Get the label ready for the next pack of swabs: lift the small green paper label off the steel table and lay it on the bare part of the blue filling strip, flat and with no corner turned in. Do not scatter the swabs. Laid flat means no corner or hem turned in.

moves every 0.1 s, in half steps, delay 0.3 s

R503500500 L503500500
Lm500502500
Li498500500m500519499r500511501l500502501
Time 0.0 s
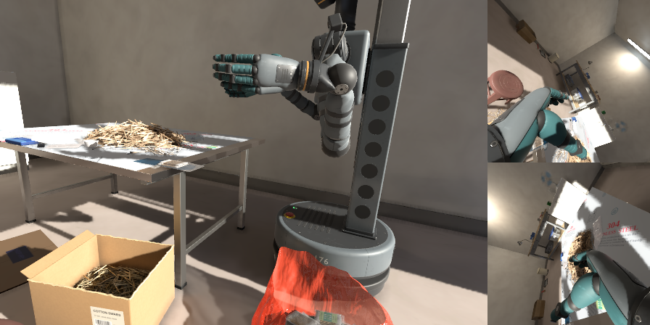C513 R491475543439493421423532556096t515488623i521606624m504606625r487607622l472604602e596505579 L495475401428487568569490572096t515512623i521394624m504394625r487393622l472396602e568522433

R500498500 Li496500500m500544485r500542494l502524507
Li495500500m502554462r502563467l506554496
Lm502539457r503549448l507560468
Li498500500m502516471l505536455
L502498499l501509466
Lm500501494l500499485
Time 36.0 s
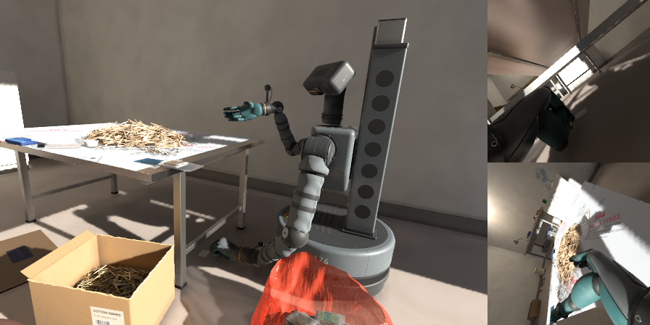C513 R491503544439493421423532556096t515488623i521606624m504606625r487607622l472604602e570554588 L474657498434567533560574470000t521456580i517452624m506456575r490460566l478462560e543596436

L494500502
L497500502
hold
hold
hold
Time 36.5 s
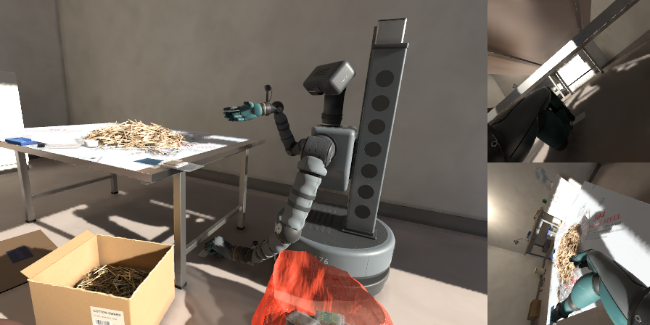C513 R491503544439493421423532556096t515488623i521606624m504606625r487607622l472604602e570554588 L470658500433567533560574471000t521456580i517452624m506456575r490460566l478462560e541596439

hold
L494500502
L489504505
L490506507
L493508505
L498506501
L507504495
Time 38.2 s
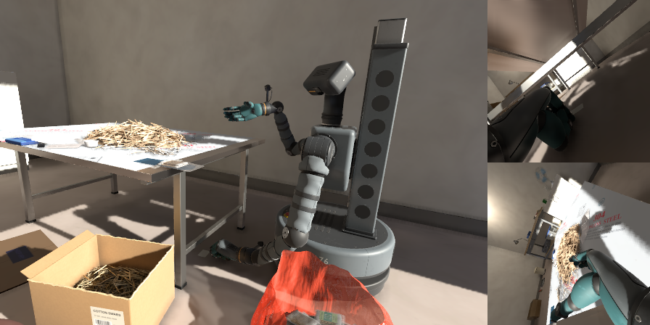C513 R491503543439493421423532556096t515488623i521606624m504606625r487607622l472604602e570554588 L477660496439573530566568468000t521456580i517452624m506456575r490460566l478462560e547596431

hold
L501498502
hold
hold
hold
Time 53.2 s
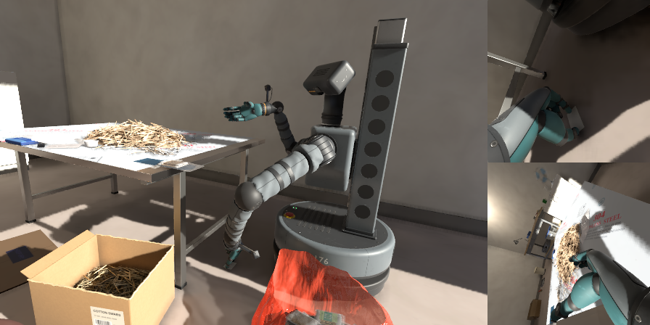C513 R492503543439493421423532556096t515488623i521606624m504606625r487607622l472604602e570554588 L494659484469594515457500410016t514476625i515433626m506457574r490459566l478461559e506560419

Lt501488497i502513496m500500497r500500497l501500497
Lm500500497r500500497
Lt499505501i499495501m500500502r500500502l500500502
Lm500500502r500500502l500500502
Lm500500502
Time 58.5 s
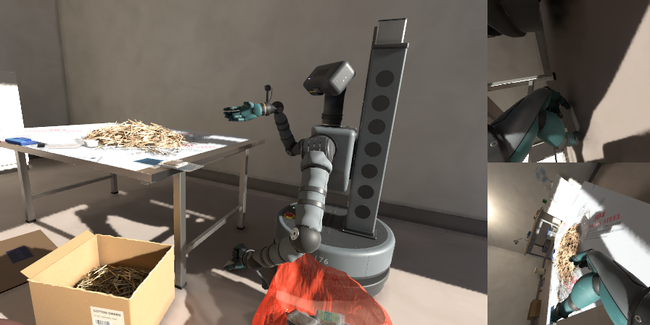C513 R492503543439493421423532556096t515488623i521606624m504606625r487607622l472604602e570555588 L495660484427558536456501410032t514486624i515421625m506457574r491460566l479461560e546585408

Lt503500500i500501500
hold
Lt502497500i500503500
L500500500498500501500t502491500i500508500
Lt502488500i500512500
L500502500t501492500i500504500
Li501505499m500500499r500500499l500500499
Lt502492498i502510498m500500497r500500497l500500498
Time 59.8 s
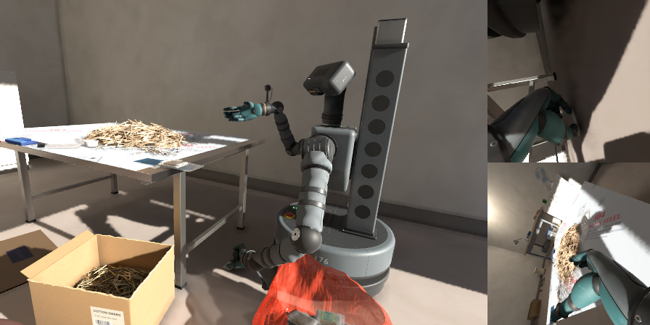C513 R492503543439493421423532556096t515488623i521606624m504606625r487607622l472604602e570555588 L495660484427558537456501410008t515470623i516436624m507457571r491460564l479461557e547585408

Lt501503501i500499501m500500497l500500498
L500500497t500504501i499498501m500499499r500499499l500499499
L500494497i499497501m500499501l500500501
L500488500498500501500t500502501m500500503r500499502l500500502
L497488500497500502500t500504501i499494501r500500503l500501502
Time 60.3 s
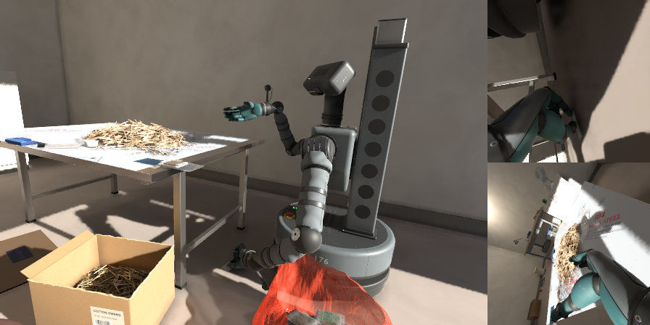C513 R492503543439493421423532556096t515488623i521606624m504606625r487607622l472604602e570555588 L495660484427558537456501410004t515468623i516440624m507457566r490460559l479460553e547585408

L498492497t500504501m500500502
L498494497498500501500m499500502r500500502l500500502
Li500499500m499500502r500500502l500500502
Lm500500502
Lt500503500i501497500m500500502r500500502l500500502
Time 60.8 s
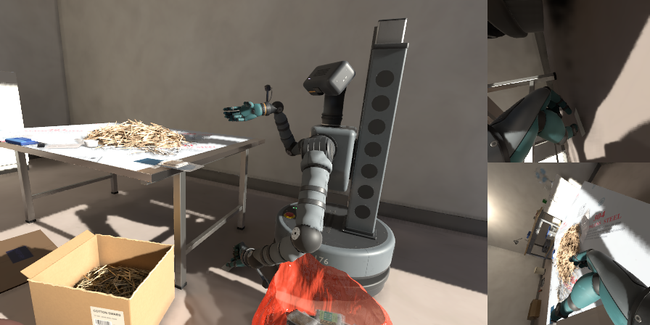C513 R491503543439493421423532556096t515488623i521606624m504606625r487607622l472604602e570555588 L495658483427558535456499410012t515472624i515434625m507456570r490459562l478461556e546583407

Lt499510501
Lt499511501i502497500
Lt498511500i501497500
Lt498510500i501498500
Lt498511499i501498500
Li502499500
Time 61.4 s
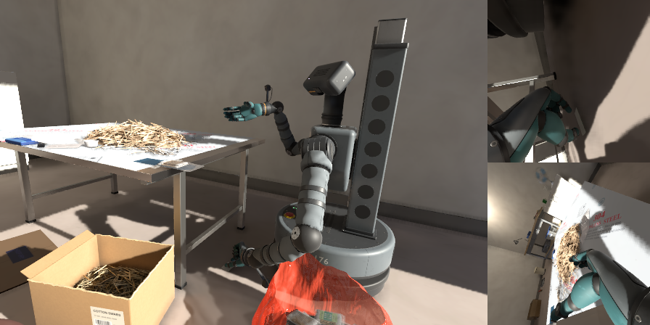C513 R492503543439493421423532556096t515488623i521606624m504606625r487607622l472604602e570555588 L494658483427558535456498410025t514483625i517430625m506456572r490459565l478460559e546583406

Lt499506500
Lt500504500i502499500
Lt500504500
Lt500504500i502500500
hold
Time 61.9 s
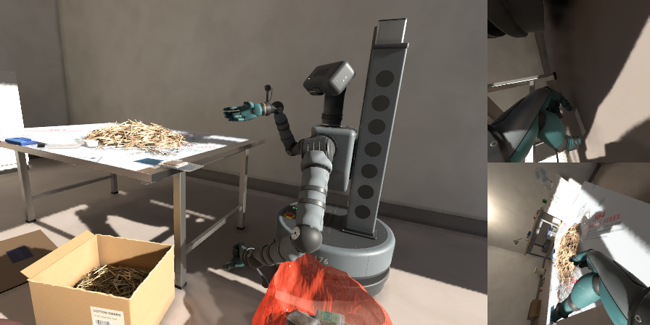C513 R491503543439493421423532556096t515488623i521606624m504606625r487607622l472604602e570555588 L494658483427558535456498410040t511497624i520427625m506456572r490459565l478460559e546583406

hold
Lt506499500
Lt507496500
Lt506496500
Lt505498500
Lt504500500
hold
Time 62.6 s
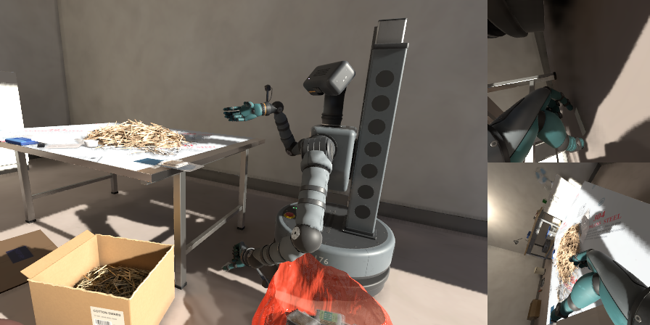C513 R491503543439493421423532556096t515488623i521606624m504606625r487607622l472604602e570555588 L494658483427558535456498410040t518497625i521427625m506456572r490459565l478460559e546583406

Lt501500500
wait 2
L500500500501510502500
L498500501501518502500
L497500502501518502500
L498502501501514502500
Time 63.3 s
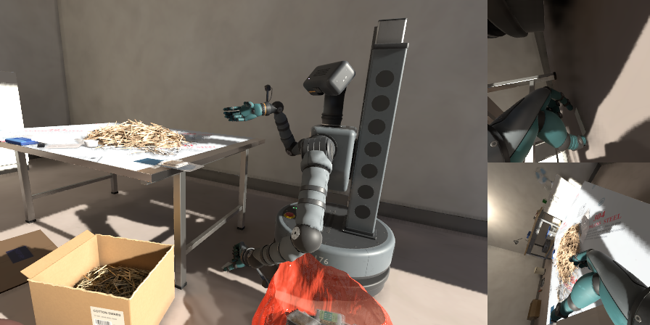C513 R492503543439493421423532556096t515488623i521606624m504606625r487607622l472604602e570555588 L495658483427558536455499411040t521497625i521427625m506456572r490459565l478460559e546583406

L500504500501508502500
L500506500
hold
hold
L499502498i500499500
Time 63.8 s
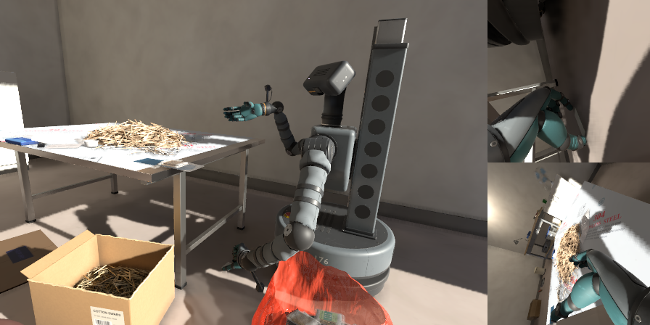C513 R492503543439493421423532556096t515488623i521606624m504606625r487607622l472604602e570555588 L494659484431556546444499417040t521497625i521428625m506456572r490459565l478460559e541582407

Lt501500500
hold
Lt501501500
Lt501502500
hold
Li500502501
Li501502501
hold
Lt501500500
Lt500499500
L499504498
hold
Lt500499500
L499504498497500500500
hold
Lt500499500
hold
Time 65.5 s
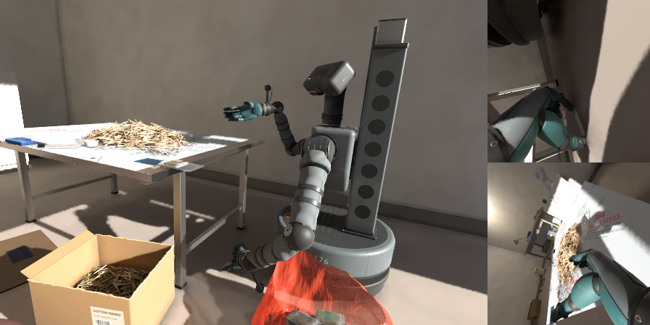C513 R492503543439493421423532556096t515488623i521606624m504606625r487607622l472604602e570555588 L494659484431556546444499417040t521497625i521429626m506456572r490459565l478460559e541582407

hold
L498502497502498499500
L498502497503498498500
L499502498503500498500
Lt502501500
Lt501502500
hold
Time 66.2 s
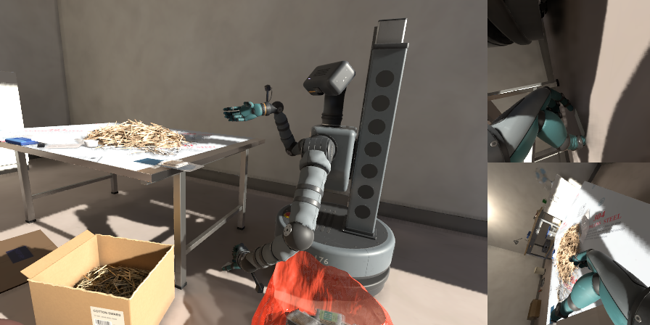C513 R491503543439493421423532556096t515488623i521606624m504606625r487607622l472604602e570555588 L494659484432556547444502417039t520496625i521429626m506456572r490459565l478460559e541582407

Lt501502500
Lt501502500
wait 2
Lt503497500
L499502498502498499500t504496499
Lt506495499
Lt507495499
Lt508495500
hold
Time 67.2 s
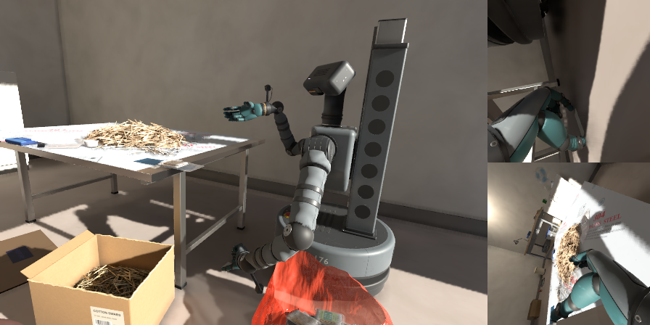C513 R492503543439493421423532556096t515488623i521606624m504606625r487607622l472604602e570555588 L494659484432556547444503417039t520497624i522429626m506456572r490459565l478460559e541583408

Lt506496501
Lt505494501
L500500500500500500500t504492501
Lt504493501
hold
Lt503499500
Lt503503499
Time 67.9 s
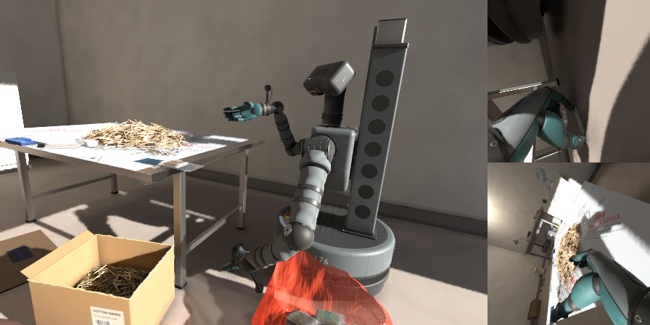C513 R491503543439493421423532556096t515488623i521606624m504606625r487607622l472604602e570555588 L493658483432556547444501417035t522493625i522430626m506456572r490459565l478460559e541582407

Lt503507498i500502499
Lt503508498i500507500
Lt503508498i500508500
Lt503507499i500508499
Lt503503501i499510498
Lt504499502i499510498
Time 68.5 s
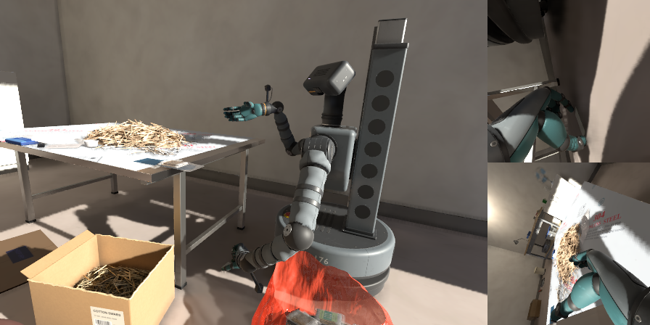C513 R492503543439493421423532556096t515488623i521606624m504606625r487607622l472604602e570555588 L494658484432556547444502417038t522499623i522436626m506456572r490459565l478460559e541583408

Lt504493502i499509498
Lt505491501
Lt505488499i500503499
Lt505488499
hold
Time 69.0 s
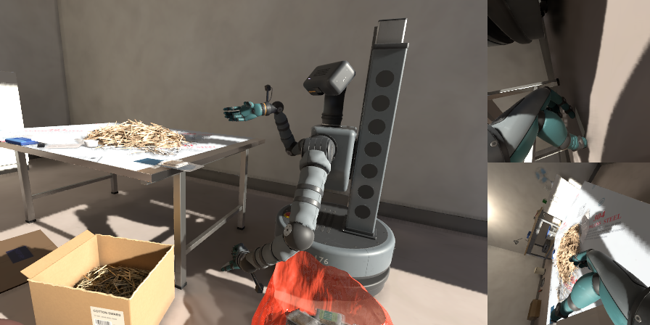C513 R492503543439493421423532556096t515488623i521606624m504606625r487607622l472604602e570555588 L494658483432556547444502417032t522499625i520449623m506456572r490459565l478460559e541582407

Lt504494499
Lt504495499
hold
Rt509505502i500504498m500501500
Rt540530500i501512494m500511498r500505499l500501499
Rt558560485i504528483m500526493r498515494l497504497
Rt546582464i505535474m500534486r497523488l493512491
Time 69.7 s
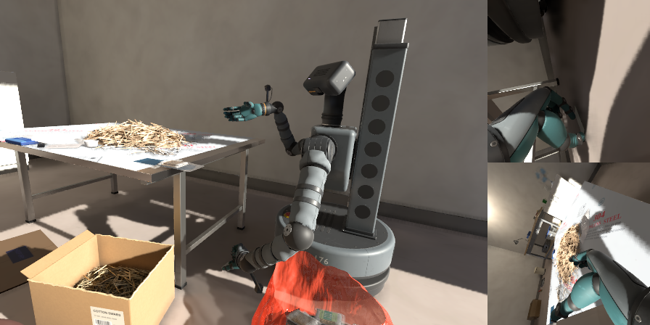C513 R492503543439493421423532556096t515488623i521606624m504606625r487607622l472604602e570555588 L493658483432556547444501417023t522491624i521450623m506456572r490459565l478460559e541582407

Rt503584453i505527477m500527485r496525484l490517485
Rt481557466i502512487m501516489r497516489l491515485
Rt485526482m501509492r498511491l494510489
Rt492507496i498497503m500502498l497504495
Rt497492507i493474519m499471516r500489508l499500500
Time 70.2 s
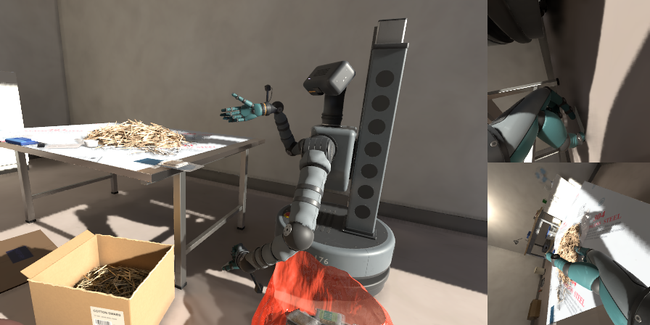C513 R492503543439493421423532556050t578575592i526638604m504642612r484631610l466614596e570555588 L493658483432556547444501417023t522491624i521450623m506456572r490459565l478460559e541582407

Rt490477513i491442526m499419512r503446519l503471517
Rt481463510i494426517m501405478r506410494l512431508
Rt469457498i498445503m503434451r506420454l516424476
Rt474466495i500473497r504459451l511452458
Rt483479495i500494499l507487470
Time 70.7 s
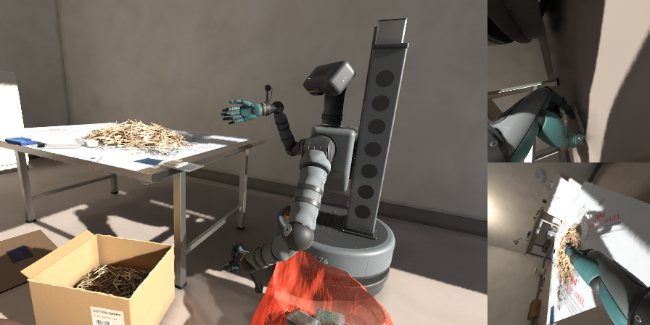C513 R492503543439493421423532556000t553585587i517594627m503587624r485602620l463602601e570555588 L493658483432556547444501417023t522491624i521450623m506456572r490459565l478460559e541582407

Rt494493497i500496499m500499495r501499493
Rt498497497i500497499r500500495l501500495
R508504497494500495500t498499498i500496499l500501496 L504494502
R514512492486500488500 L504486502
R522518489479500478500t498500499i500499500 L500478500
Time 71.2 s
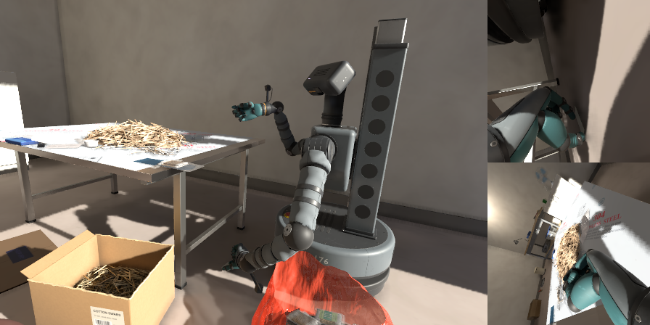C513 R492503543439493421423532556000t524545582i517551626m506544575r490539569l477538563e570555588 L493658483432556547444501417023t522491624i521450623m506456572r490459565l478460559e541582407

R528524487472498471500 L496472498t492498500
R534528483467498467500 L498470497501500492500t489498500
R536532479464500464500 L497474495503498480500t490498500
R538532478463502462500 L494476495506496474500t494499500
R538534478463502462500 L493476493505496469500
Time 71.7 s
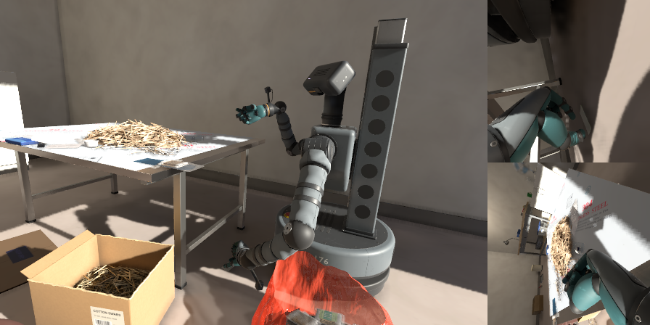C513 R497507541438489422431555547000t521544580i517547624m506544574r490540566l477539560e572555588 L494653483432557547444503417018t521487624i521450623m506456572r490459565l478460559e539578404

R538534478465504461500 L490476490504496468500
R538534478464504460500 L492478489506496467500
R538534478464504460500 L491478487506496467500
R535536477465506461500e501512494 L488480487506496467500
R533540477467506460500e500518493 L487480485504494468500
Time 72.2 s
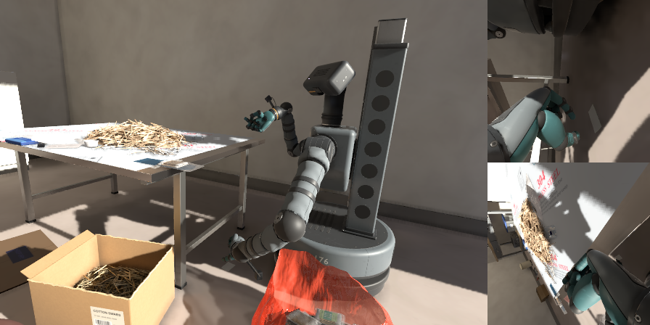C513 R507517535431486429458588523000t521544580i517547624m506544574r490540566l477539560e573556589 L492648481448571548451520416017t513485624i521450623m506456572r490459565l478460559e531571401

R527546479467506460500 L488482484505496469500
R519550482465508458500 L487482482507496468500
R514554482465508458500 L486482480506496467500
R512554482467508460500 L485484479504496468500
R512556482468510459500 L484486477504496468500
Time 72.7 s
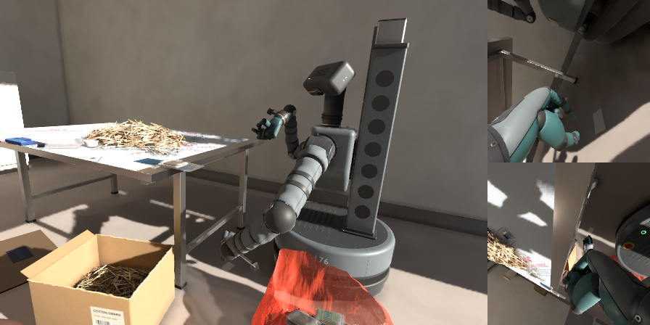C513 R514528529423492437495600493000t521544580i517547624m506544574r490540566l477539560e575561587 L490643477470582550463538415017t513485624i521450623m506456572r490459565l478460559e525566401

R513558481468510459500 L485486476505496469500
R512560482468512459500 L484488477505496469500
R507562483469512460500 L485490479503496473500
R504564482468514462500e529546472 L488492484503496480500
R502568482468514462500 L493494487502498486500
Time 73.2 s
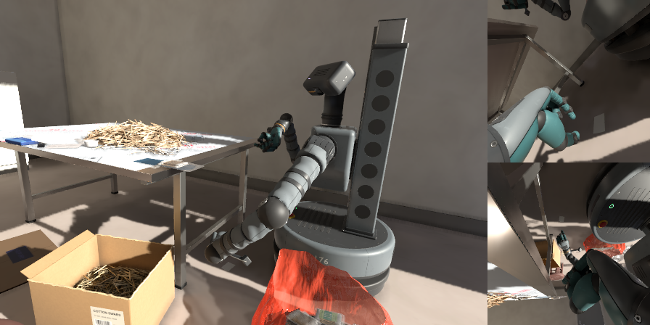C513 R517544524416505446530587461000t521544580i517547624m506544574r490540566l477539560e580570584 L487639471494585553481551416017t513485624i521450623m506456572r490459565l478460559e521565404

R499568481468514462500 L496496491500500490500
R496568481469516460500 L498498497501500494500
R496568481469518460500
R493568480469518460500
R492568481469516460500
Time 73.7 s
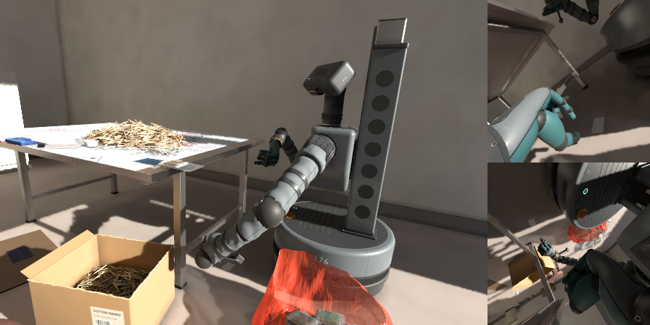C513 R517563520414521453550555433000t521544580i517547624m506544574r490540566l477539560e589582576 L484637467506584554491555417017t513485624i521450623m506456572r490459565l478460559e519566407

R487566482471516459500
R484566482473518458500
R482564481473520458500
R480564482474518457500e498522462
R479564481475518459500
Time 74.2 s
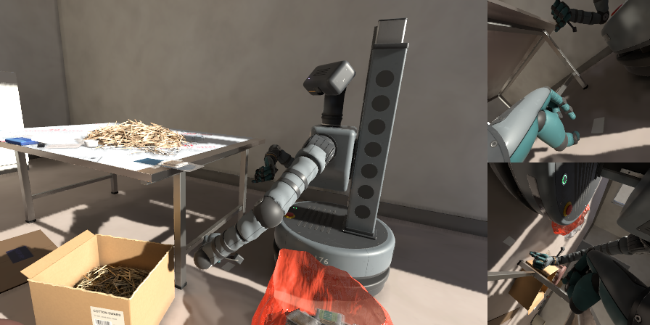C513 R514583514419541458550512414000t521544580i517547624m506544574r490540566l477539560e594589567 L484637467507583555491555417017t513485624i521450623m506456572r490459565l478460559e519566407

R479566478475520459500
R480564480477522457500
R482564478479522456500
R483564476480522458500
R481564477478522459500
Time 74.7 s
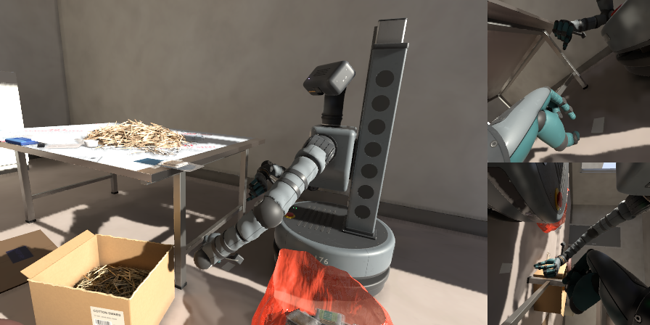C513 R510600509430559459533476409000t521544580i517547624m506544574r490540566l477539560e593593559 L484637467507583555491555417017t513485624i521450623m506456572r490459565l478460559e519566407

R483566476480522458500
R484564474481524457500e483500490
R483562476483524458500e482496506
R485560479484524460500e479494505
R489550481486520466500e482498496
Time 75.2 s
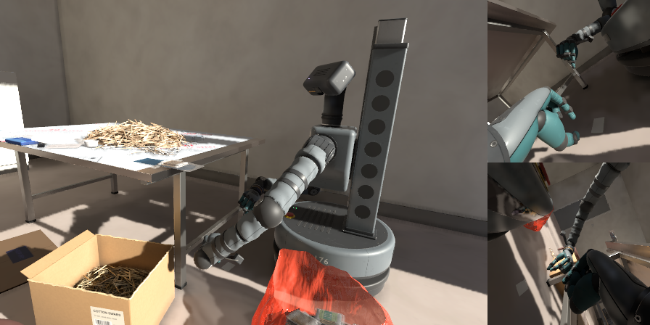C513 R505621502452577457495449414000t521544580i517547624m506544574r490540566l477539560e590596550 L484637467507583555491555417017t513485624i521450623m506456572r490459565l478460559e519566407

R491540484489516474500e485500486
R493528487492512481500
R495516493496508488500
R498508497
hold
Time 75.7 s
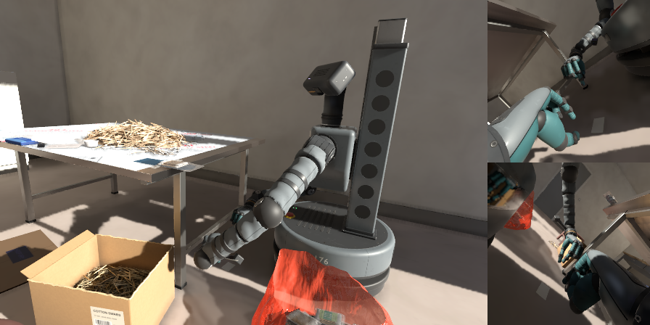C513 R502635496471583453462445426000t521544580i517547624m506544574r490540566l477539560e585596549 L484637467507583555491555417017t513485624i521450623m506456572r490459565l478460559e519566407

R500500500500500500500
hold
Lt502500500
Lt508497501i501492503m500500502
Lt535479497i503463505m499498521r500503508l500501503
Lt551456484i504433493m498464550r497486541l499499520
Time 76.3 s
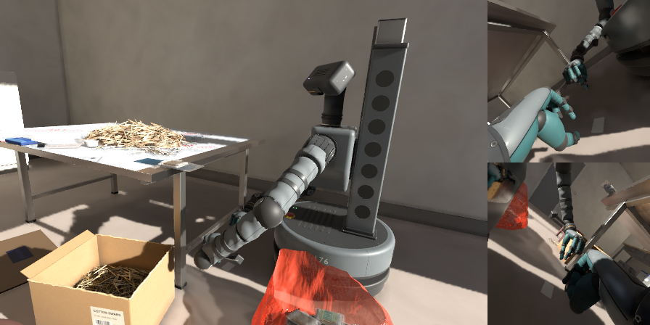C513 R502637496473584453458446427000t521544580i517547624m506544574r490540566l477539560e584596548 L484637467507583555491555417017t513485624i521450623m506456572r490459565l478460559e519566407

Lt543437465i504429479m498411539r494440553l491471543
Lt507432454i503447472m499396501r492398520l484427529
Lt489453466i502474481r495413488l483422502
Lt491480483i501490490m501479487l488451483
Lt495495497i498503503m500497498r500490491l497487491
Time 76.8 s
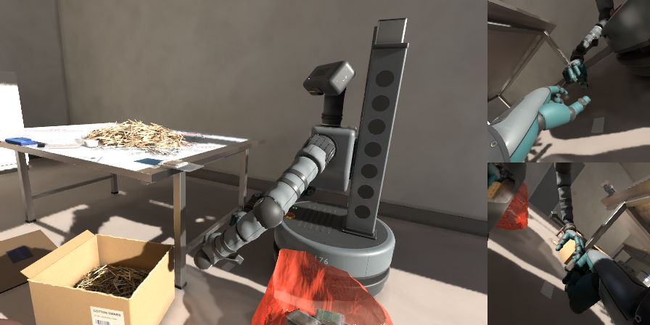C513 R501637496473584453458446427000t521544580i517547624m506544574r490540566l477539560e584596548 L484637467507583555491555417034t571420592i526368608m504373621r484399621l471428604e519566407

Lt498509508i492529521m499523515r501512509l499500500
Lt491523513i490561528m499575515r503555521l503524514
Lt481537510i494579517m502599479r506592496l512564506
Lt470544497i499561503m503573451r506582456l517574475
Lt475534493i501535495l512549458
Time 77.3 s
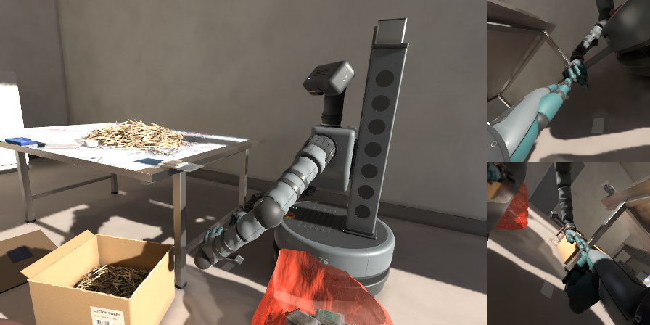C513 R501637496473584453458446427000t521544580i517547624m506544574r490540566l477539560e584596548 L484637467507583555491555417007t555408585i519390622m503384624r484379614l460388595e519566407

Lt483520494i500511498r502509473l508515469
Lt493505496l503501490
Lt496503498i500501500m500500499r500500495l501500496
R500504500e502506499 L500504500r500499496l500499497e500506500
R500516500e502518499 L500516500t499502500e500518500
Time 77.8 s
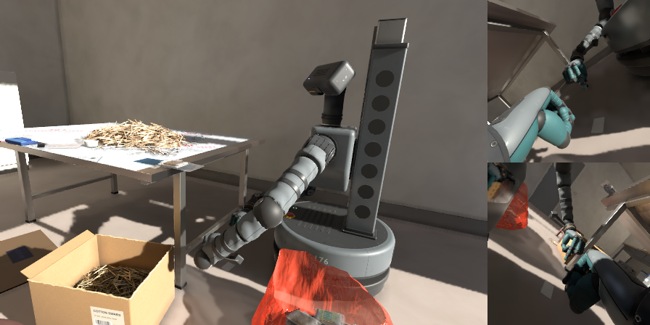C513 R501637496473584453458446427000t521544580i517547624m506544574r490540566l477539560e584596548 L484637467507583555491555417000t523453581i517451625m506457575r490460571l478462563e519566407

R502526499e500528500 L500526500e500528500
R502524499e500526500 L500524500e500526500
R500510500
hold
hold
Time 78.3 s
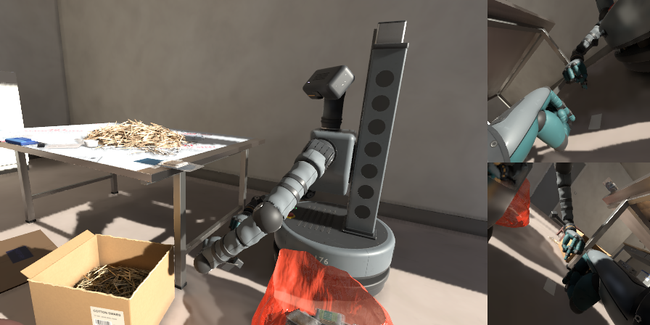C513 R502641496473584453458446427000t521544580i517547624m506544574r490540566l477539560e584599548 L484642467507583555491555417000t521455580i517452625m506457575r490459566l478461560e519570407

hold
hold
Re498496511
Re492490530
Re486484542
Re484480543
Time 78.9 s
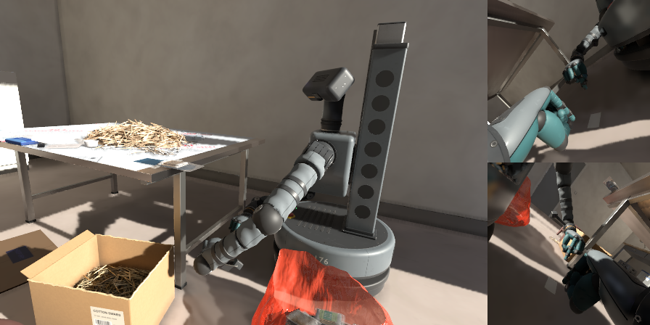C513 R502642495473584453458446427000t521544580i517547624m506544574r490540566l477539560e584600549 L484642467507583555491555417000t521456580i517452625m506457575r490459566l478461560e519571407

Re482478540
Re481476536
Re480476531
Re478476528
Re479476525
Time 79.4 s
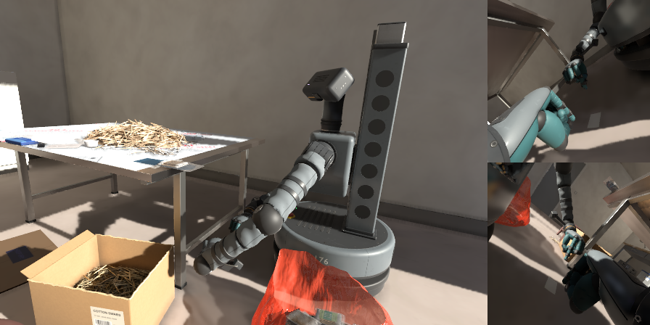C513 R501642496473584453458446427000t521544580i517547624m506544574r490540566l477539560e580595560 L484642467507583555491555417000t521456580i517452625m506457575r490459566l478461560e519571407

Re479478522
R499500498e480480514 L501500502
R495512489498504501500e485496493 L507512510500494500500
R487524478498508501500 L512526521500486500500
R483536473498512501500 L511534526501482502500
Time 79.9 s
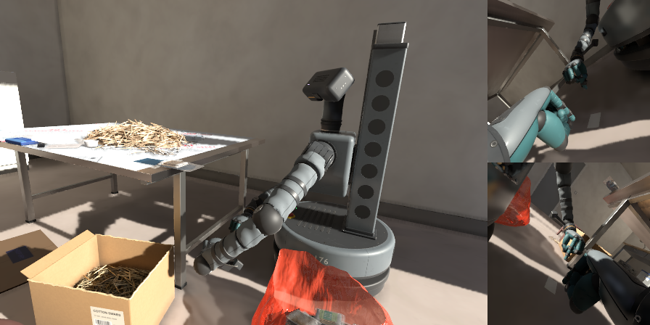C513 R501642496473584453458446427000t521544580i517547624m506544574r490540566l477539560e575590566 L484642467507583555491555417000t521456580i517452625m506457575r490459566l478461560e519571407

R483542476498514501500 L512540523501480502500
R489544481498514501500 L510542517501480502500
R493540487498512501500 L507540510500482503500
R497534492500508503500 L503534505498488501500
R499526496 L502526503
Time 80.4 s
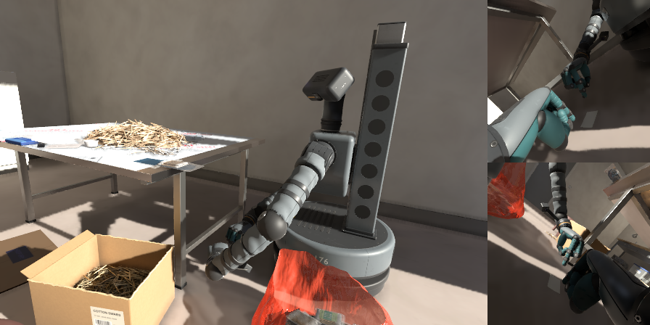C513 R497651490468583455452445432000t521544580i517547624m506544574r490540566l477539560e573593558 L487651473499583556503556417000t521456580i517452625m506457575r490459566l478461560e522576407

R502518499 L500518503
R500512500 L500512500
R500508500 L500508500501500502500
R500506500 L500506500
R500504500
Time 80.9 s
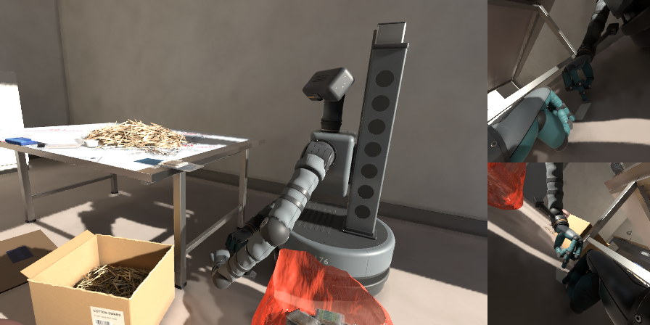C513 R497659489465583456449444435000t521544580i517547624m506544574r490540566l477539560e574597548 L487659474494583555509556417000t521456580i517452625m506457575r490459566l478461560e525581411

R500502500 L500500500
hold
hold
R500500500 L500502500
R499500498 L501502502
R498500497i500502501 L502502503
